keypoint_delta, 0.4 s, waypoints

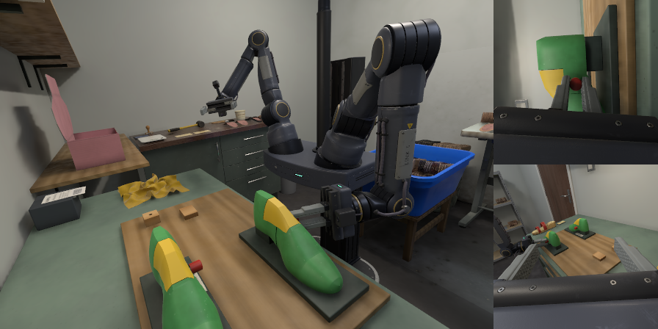R -121 70 929, -4 7 -100, -99 10 5, 110. L 82 285 448, -99 5 -15, 7 99 -12, 16. Base. Camera 356, -3 31 95, 100 9 0

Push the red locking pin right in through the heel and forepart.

R500500500500500500500500500 L498499498502525498498477504 B500500500
